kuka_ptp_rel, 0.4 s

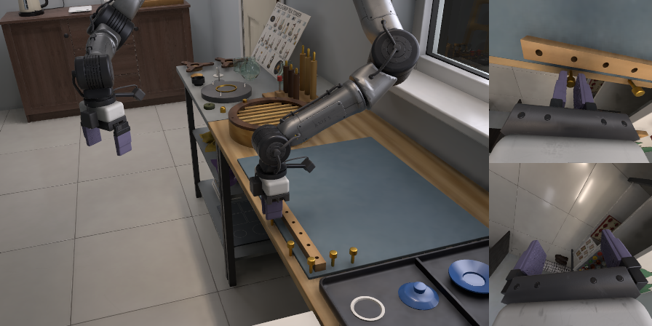R joints 45 14 -59 71 44 -89 45, 558 -85 198, 0 0 -100, 0 100 0, 94. L joints 24 39 -63 82 43 -66 2, 406 270 41, 0 0 -100, 64 77 0, 15. Torso joints 549. Base. Camera 1213 772 669, -72 -51 -46, -56 83 -4

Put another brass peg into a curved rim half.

R: PTP_REL {A1 0.02, A2 -0.07, A3 -0.01, A4 -0.08, A5 -0.01, A6 0.03, A7 -0.01}
L: PTP_REL {A1 0.18, A2 0.91, A3 0.29, A4 2.01, A5 0.25, A6 -1.23, A7 0.59}
L: GRIP(0.2)
